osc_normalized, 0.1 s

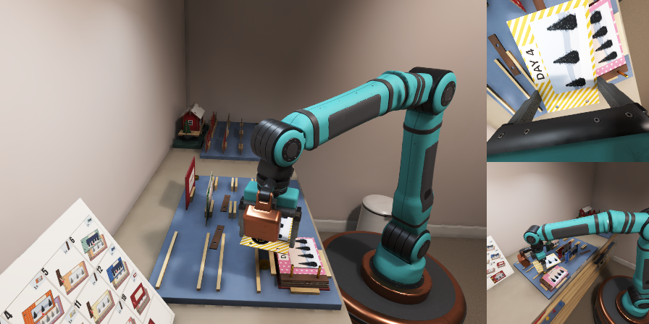R 402 -616 114, 0 -1 -100, 35 94 -1, 104. Base. Camera 969 -741 532, -92 10 -38, 9 99 5

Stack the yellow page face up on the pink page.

[0.006, 0.119, -0.019, 0.002, -0.001, 0.100, -0.79, 0.000, 0.000, 0.000]
